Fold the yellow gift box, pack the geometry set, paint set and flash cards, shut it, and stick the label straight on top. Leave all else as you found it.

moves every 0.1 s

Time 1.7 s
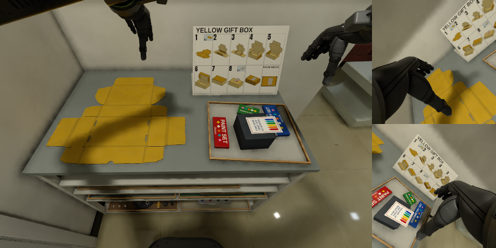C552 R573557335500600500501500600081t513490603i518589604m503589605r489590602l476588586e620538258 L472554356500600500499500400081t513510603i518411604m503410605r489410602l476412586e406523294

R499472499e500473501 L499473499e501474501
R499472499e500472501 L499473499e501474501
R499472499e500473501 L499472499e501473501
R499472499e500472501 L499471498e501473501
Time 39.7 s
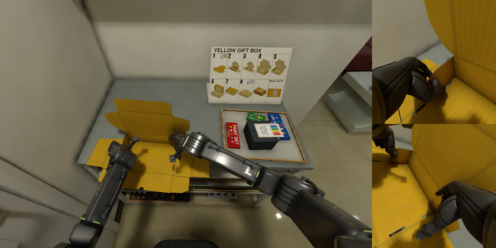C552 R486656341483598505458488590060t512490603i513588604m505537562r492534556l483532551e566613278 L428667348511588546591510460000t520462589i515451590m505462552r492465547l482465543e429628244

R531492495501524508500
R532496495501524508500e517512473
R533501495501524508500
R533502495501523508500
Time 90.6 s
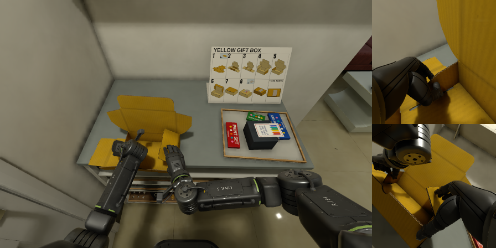C551 R480652324475583550481445582081t512489603i518589604m504590605r490590602l476587586e568610281 L429666350500588547598509484000t518470590i516458591m506462553r491464547l482465542e435627251

hold
Ri502502498
Ri502503498
hold
Ri502503498
Ri502503498
Ri502503498
Ri502503498
Ri502503498
Ri502504498
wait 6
Ri501503498
Ri501503498
Ri501503498
Ri501503498
Ri501503498
Ri501503498
Rt500502501i501502499m500499500l500499501
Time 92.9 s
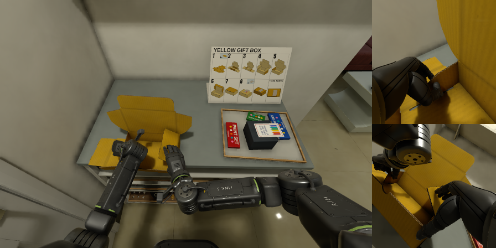C551 R480652324475583550481445582081t513490603i518591603m504590605r490590602l476587586e568610281 L429666350500588547598509484000t518470590i516458591m506462553r491464547l482465542e435627251

R498500501499499499500t500507501i500495501m500494500r500495500l500496502
R498501503498497497500i500494502
R497501506497496496500t500503501m500494501
R497502507496496495500i500495501r500496500
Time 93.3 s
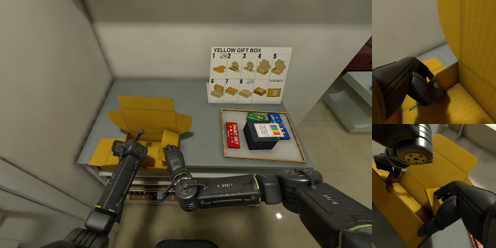C551 R479652325476585548477447582079t513493604i517586605m504583605r490585602l476583588e569609282 L429666350500588547598509484000t518470590i516458591m506462553r491464547l482465542e435627251

R497502507496496495500i500496500m500498500
R497502507496496496500i500498500l500503498
R498502506497497497500i500500499
R499502504498498498500
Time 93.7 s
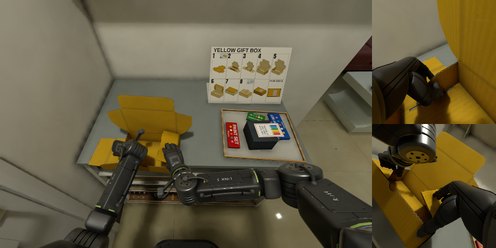C551 R479653327478587544472451583076t513492604i517580607m504582605r490582602l476585587e568607285 L429666350500588547598509484000t518470590i516458591m506462553r491464547l482465542e435627251

hold
R499501502t500503501i500506498m500499500r500498500l500494503
Rt500516503i500501500m500496500r500497500
Rt500528503i500493501m500493500
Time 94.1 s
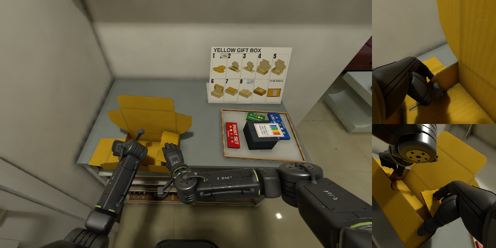C551 R479653327478588543471452583074t513494605i517581607m504580605r490580602l476581589e568607285 L429666350500588547598509484000t518470590i516458591m506462553r491464547l482465542e435627251

Rt501534501i500488502m500492500
Rt500522500i500491501m500495500
Rt500509499i500495501r500497500l501498501
Rt500498499i501501499m500501500
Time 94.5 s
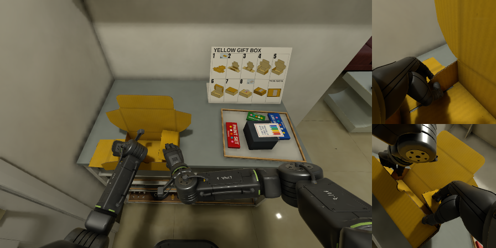C551 R479653327478588543471452583047t513514607i517575608m504573605r490578602l477579590e568607285 L429666350500588547598509484000t518470590i516458591m506462553r491464547l482465542e435627251

Rt499487498i501505499m500502500
Rt501495497
Rt501498497
Rt501502499
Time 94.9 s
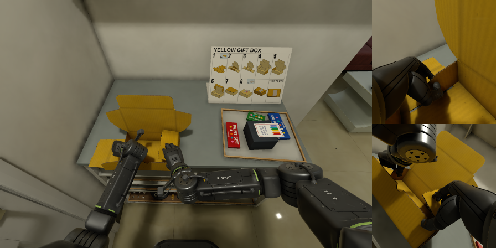C551 R479653327478588543471452583055t514508604i517576608m504575605r490577602l477578591e568607285 L429666349500588547598509484000t518470590i516458591m506462553r491464547l482465542e435627251

Rt500502500i500503499
hold
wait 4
L500503500
R500501500499499499500 L500501501
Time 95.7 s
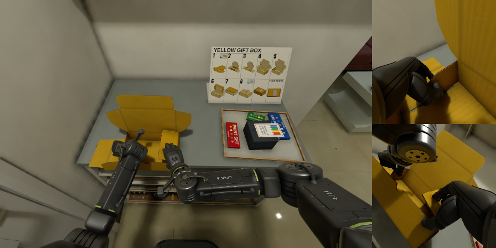C552 R479653327478588543471452583053t514510604i517576608m504575605r490577602l477578591e568607285 L429666349500589546598509484000t518470590i516458591m506462553r491464547l482465542e435627251

R499503501496498495500 L499498502
R498506502493496490500 L499497503
R498507502491494486500 L499497503
R499507501491493483500
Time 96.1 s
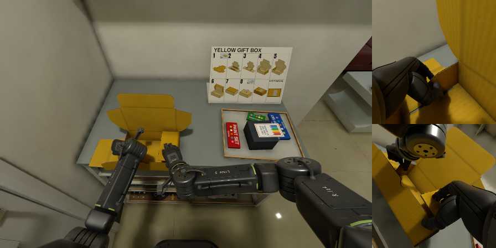C552 R479655327486592536462462584053t514510604i517576608m504575605r490576602l477578591e568605287 L429665350500589546598509484000t518470590i516458591m506462553r491464547l482465542e435627251

R500507500492494482500e487485517 L500499500
R500507500493496482500e484487516
R500505500495498487500
hold
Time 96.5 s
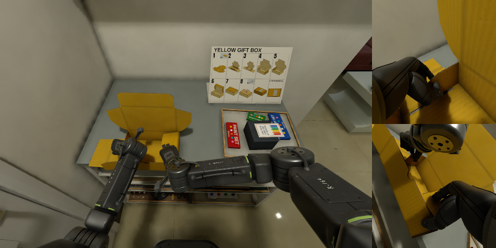C552 R479657327502596529453476585053t514510604i517576608m504575605r490576602l477578591e563600292 L429665350500589546598509484000t518470590i516458591m506462553r491464547l482465542e435627251

R500501499
Rm500501500
hold
hold
R504505502500494499500i500501500
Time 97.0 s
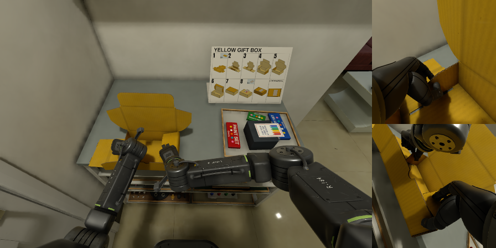C552 R479657327503596528452477585054t514510604i517577608m504576605r490576602l477578591e563600292 L429665350500589546598509484000t518470590i516458591m506462553r491464547l482465542e435627251

R507509504499488498500i500500501
R510510505498481498500t500499500i500501500r500501500l500501500
R510508506497478500500t500498500i500502500m500501500r500502500l500502499
R510505507496477502500t499497500m500502500r500503500l500502499e521478509
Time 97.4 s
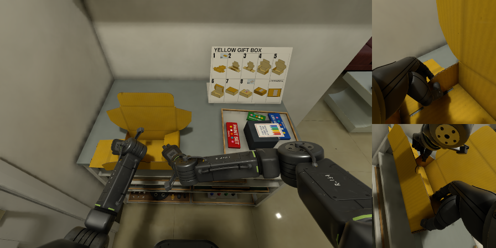C552 R481659329500596527438479576057t515508604i517578607m504578605r490577602l477579590e568597293 L429665350500589546598509484000t518470590i516458591m506462553r491464547l482465542e435627252

R509504508496477503500t499497500m500502500r500504500l500502499
R509503509495477504500t499487500i500505499m500507501r500506500l499508496
R509503509494476504500t498484499i501508498m500507501r500507500
R508503510494476504500t497485498i501511497m500506500l499506497
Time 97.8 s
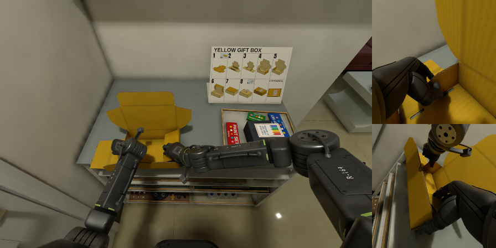C552 R483661331490597521421480557074t514496605i517582606m504585605r490584602l477582589e573590296 L429665350500589546598509484000t518470590i516458591m506462553r491464547l482465542e435627251

R508503510494476504500t498493499i501510497l499503499
R507503510494477503500t500501500i501506498
R508503511495477502500t500504501i500501499r499500500
R508503512496477501500i500499500m500499500
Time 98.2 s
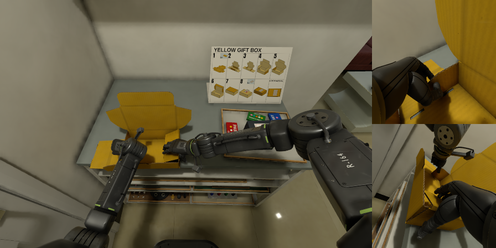C552 R485662334482598511409479535081t512491604i518590604m504588605r490587602l476584588e570579302 L429665350500589546598509484000t518470590i516458591m506462553r491464547l482465542e435627251

R508504512497477500500t500503501m499498501r499499500
R509505510497479498500
R511507508498483496500i500499501m499497501e474491508
R514509506498489493500i500498501r500499500e482495504
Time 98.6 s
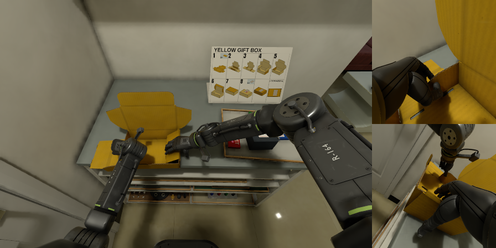C552 R489664337481598503402481510081t512494605i518589604m503587605r489587602l476585588e561572307 L429665350500589546598509484000t518470590i516458591m506462553r491464547l482465542e435627251

R516511503499495491500i500496501m500496500e489497502
R514509501499498492500i500496501m500494501r500498500e492497502
R509508500499500494500i500495501m500492501r500496501e494499501
Ri500494502m500491502
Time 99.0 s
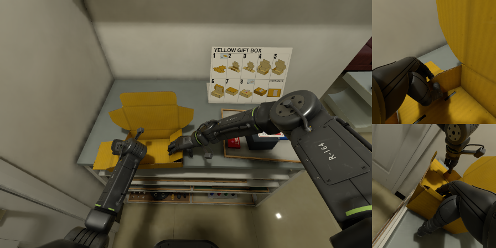C552 R492666338487599501401487507081t512495605i518589604m503590604r489589601l476585588e559571308 L429665350500589546598509484000t517470591i516458591m506462553r491464547l482465542e436627252

Ri500492502m500489502r501494501
Rm500488502r501493502
Ri499491502m500487502
R500501497500503500500t500495499i500499501m500495502r500498502l500503498 Lt501484491
